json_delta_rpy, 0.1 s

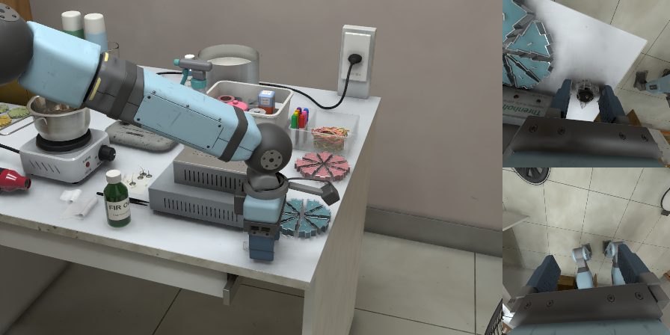R 589 41 231, 0 0 -100, 0 -100 0, 94. L 458 757 22, 0 0 -100, -27 -96 0, 47. Camera 373 -44 628, 7 86 -50, 100 -7 0

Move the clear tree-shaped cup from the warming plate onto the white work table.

{"left": {"position": {"x": 0.3, "y": -0.1, "z": 13.8}}}
